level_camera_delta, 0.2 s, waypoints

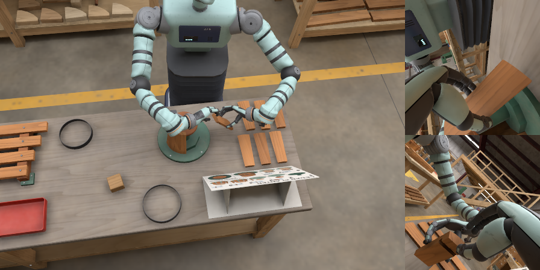R 101 1343 767, 54 80 26, 71 -60 36, 29, tips 13 19 104, 17 60 105, 4 60 105. L 164 1433 797, -75 54 -37, 44 0 -90, 50, tips 12 -7 104, 17 -70 105, 3 -70 105. Base. Camera 2381, 4 89 45, 100 -4 0

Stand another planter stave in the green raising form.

R500500501500500500501t500500500i500500500m500500500 L500500500499500500485t500497500i500502500m500500500 B500500500
